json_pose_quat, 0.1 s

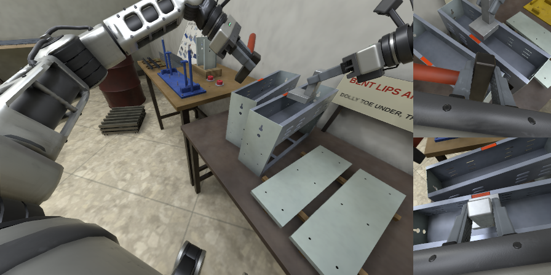R 608 -93 284, 38 67 -64, 87 -49 0, 30. L 568 90 317, 24 -75 -61, -96 -12 -23, 26. Base. Camera 118 33 421, 68 29 -67, 40 -92 0
{"right": {"position": [0.608, -0.093, 0.284], "rotation": [0.213, -0.781, -0.459, -0.366], "gripper": 0.030}, "left": {"position": [0.568, 0.090, 0.317], "rotation": [0.201, 0.639, -0.631, 0.390], "gripper": 0.026}, "base": [0.000, 0.000, 0.000]}

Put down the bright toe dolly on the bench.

{"right": {"position": [0.593, -0.085, 0.313], "rotation": [0.209, -0.785, -0.452, -0.368], "gripper": 0.000}, "left": {"position": [0.550, 0.129, 0.287], "rotation": [0.133, 0.640, -0.686, 0.321], "gripper": 0.001}}
